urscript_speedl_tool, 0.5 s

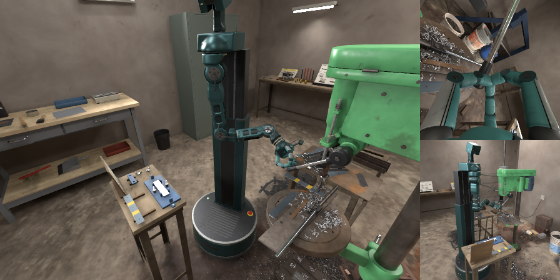R 360 552 733, -3 20 -98, -87 -48 -7, 0, tips 0 -3 135, 8 4 136, -8 4 136. Base. Camera 1503, -2 47 88, 100 4 0

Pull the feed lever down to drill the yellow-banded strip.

speedl(in_tool([-0.004, -0.007, 0.005, 0.00, 0.00, 0.00]), a=5)
rq_move(245)
set_thumb([0.000, -0.009, 0.004])
set_index([0.010, 0.005, 0.009])
set_middle([-0.011, 0.005, 0.009])
set_base([0.000, 0.000, 0.000])
